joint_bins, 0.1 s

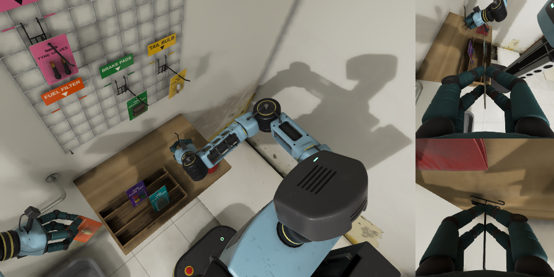R joints 77 20 -106 105 30 -96 16, 511 -83 846, 67 -31 -67, 28 95 -16, 0, tips 19 -7 130, 19 6 131, -19 9 131, -19 -8 131. L joints 52 74 -36 79 131 -107 25, 425 362 1048, -13 -78 -61, -96 -6 28, 0, tips 19 6 130, 19 -6 130, -19 -6 130, -19 6 130. Torso joints 666. Base. Camera 148 285 1818, 29 -42 -86, -66 -73 14

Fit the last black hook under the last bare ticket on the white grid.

128 128 128 128 128 128 128 0 128 128 128 128 128 128 128 128 128 128 128 128 128 128 128 128 128 128 128 0 128 128 128 128 128 128 128 128 128 128 128 128 128 128 128 128
